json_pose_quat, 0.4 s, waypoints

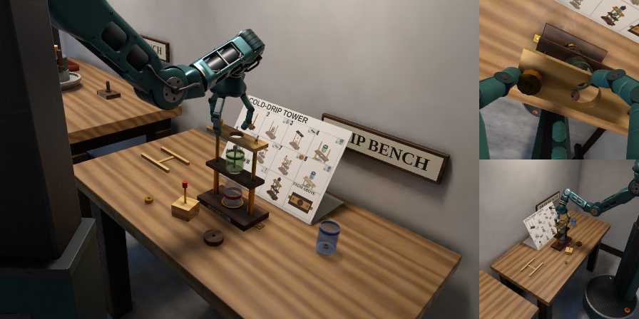R 483 -303 272, -1 1 -100, -79 -61 0, 90, tips 0 -58 152, 44 26 152, -44 26 152. Base. Camera -544 -306 687, 89 -4 -45, -1 -100 6
{"arm": {"position": [0.483, -0.303, 0.272], "rotation": [0.003, -0.897, 0.442, 0.005], "gripper": 0.090, "thumb": [0.000, -0.058, 0.152], "index": [0.044, 0.026, 0.152], "middle": [-0.044, 0.026, 0.152]}, "base": [0.000, 0.000, 0.000]}

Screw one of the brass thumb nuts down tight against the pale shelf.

{"arm": {"position": [0.475, -0.328, 0.272], "rotation": [0.000, -0.895, 0.447, 0.004], "gripper": 0.083, "thumb": [0.000, -0.046, 0.152], "index": [0.045, 0.026, 0.152], "middle": [-0.045, 0.025, 0.152]}, "base": [0.000, 0.000, -0.001]}
